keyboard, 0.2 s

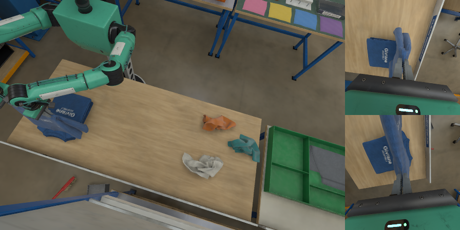R -747 886 393, 0 100 0, -30 0 -95, 4. L -567 883 339, -1 100 0, -29 0 -96, 5. Base. Camera 2123, 7 93 37, 100 -8 0

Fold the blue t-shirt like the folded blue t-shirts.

R> a18 f1 s6 x4 L> a17 f1 s5 x5
